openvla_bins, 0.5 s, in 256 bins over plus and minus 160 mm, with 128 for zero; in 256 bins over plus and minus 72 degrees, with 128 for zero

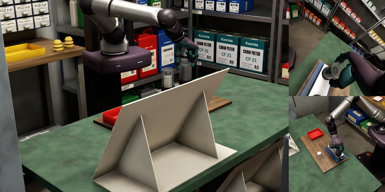R 168 -127 1787, 2 94 33, 77 -23 60, 58, tips 15 10 125, 24 83 126, 6 83 126, -10 41 63, -21 39 56. Base. Camera 629, -3 -94 -34

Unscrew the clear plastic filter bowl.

128 129 128 131 222 162 151 128 128 128 128 128 128 128 127 128 128 128 129 127 128 131 128 128 128
